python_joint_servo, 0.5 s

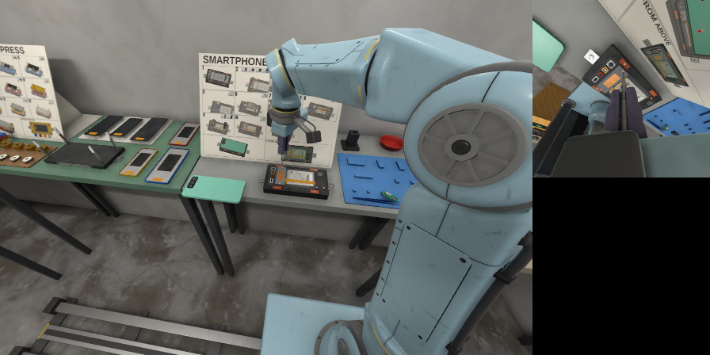R joints -11 12 21 94 -31 89 -52, 445 212 101, 0 0 -100, 86 -52 0, 7. Torso joints 258. Base. Head 8 46. Camera 20 196 427, 69 10 -72, 14 -99 0
arm.servo_j([-0.196, 0.207, 0.373, 1.639, -0.535, 1.556, -0.905])
arm.gripper.move(0.007)
torso.move(0.258)
base.move(0.000, 0.000, 0.000)
head.move(0.141, 0.802)

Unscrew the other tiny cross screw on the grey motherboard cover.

arm.servo_j([-0.309, 0.206, 0.246, 1.630, -0.524, 1.557, 0.077])
arm.gripper.move(0.000)
